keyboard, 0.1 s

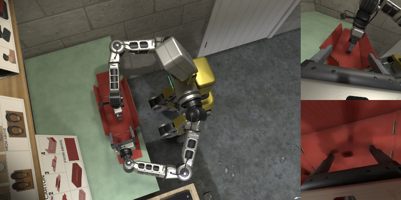R -223 1449 468, -7 100 -2, -31 0 95, 110. L -183 1364 312, -27 25 93, 95 -8 30, 110. Base. Camera 1464, -1 94 35, 100 1 0

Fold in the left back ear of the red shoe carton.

L> d5 f2 w2 l1
